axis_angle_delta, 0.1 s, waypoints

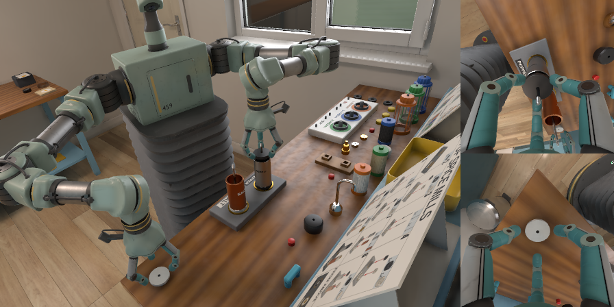R 496 -292 51, 0 0 -100, -43 90 0, 63, tips 0 -39 147, 34 19 146, -34 20 147. L 398 117 155, 1 -1 -100, 90 43 0, 45, tips 0 31 146, 26 -15 147, -27 -16 146. Base. Camera 1023 -326 680, -73 39 -56, 54 84 -11

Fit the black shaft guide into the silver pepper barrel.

right position: 0.0 0.0 -0.1; rotation: 0.30 0.84 0.45 0.5; gripper: 6.2; thumb: 0.0 0.0 0.0; index: 0.0 0.0 0.0; middle: 0.0 0.0 0.0
left position: 0.1 -0.1 -0.3; gripper: 3.1; thumb: 0.0 -1.0 -0.3; index: -1.3 0.7 -0.5; middle: 1.4 0.8 -0.5
base: 0.0 0.1 0.0
